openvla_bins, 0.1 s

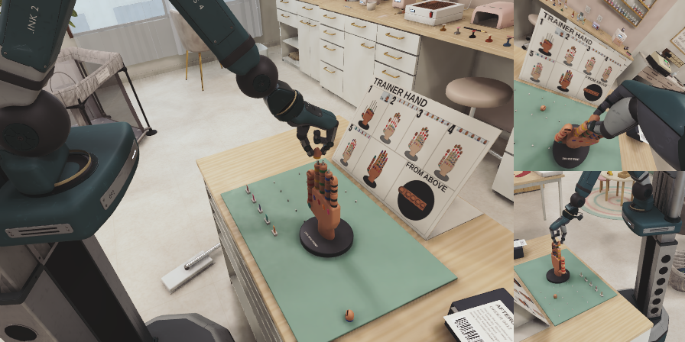R 135 -46 769, 11 71 69, 99 -12 -3, 5, tips 15 33 124, 16 59 126, 7 45 63. Base. Camera 685, -12 -80 -58

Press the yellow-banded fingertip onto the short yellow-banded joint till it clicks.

128 128 128 128 128 128 0 128 128 128 128 128 128 128 128 128 128 128 128
